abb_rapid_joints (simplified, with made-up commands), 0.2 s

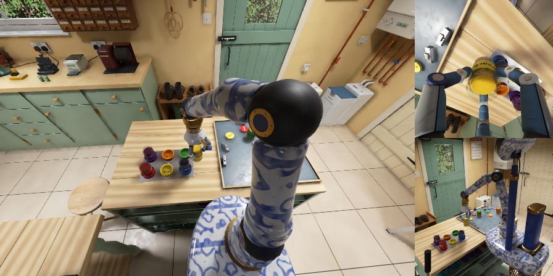R joints -4 14 25 115 -8 52 -63, 417 166 180, 2 0 -100, -9 100 -1, 50, tips 0 -33 146, 28 17 146, -29 16 146. Torso joints 582. Base. Head -4 50. Camera 17 145 742, 64 -5 -77, -8 -100 0
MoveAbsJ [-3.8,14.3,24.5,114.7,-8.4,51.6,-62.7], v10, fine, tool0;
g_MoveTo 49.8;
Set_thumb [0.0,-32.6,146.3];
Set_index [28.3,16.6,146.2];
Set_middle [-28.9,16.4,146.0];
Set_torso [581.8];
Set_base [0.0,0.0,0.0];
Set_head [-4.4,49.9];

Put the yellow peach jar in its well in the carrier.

MoveAbsJ [-9.1,17.4,27.1,109.3,-10.1,54.4,-60.4], v300, fine, tool0;
g_MoveTo 35.0;
Set_thumb [0.0,-17.7,141.2];
Set_index [10.3,5.0,138.3];
Set_middle [-10.5,4.5,138.1];
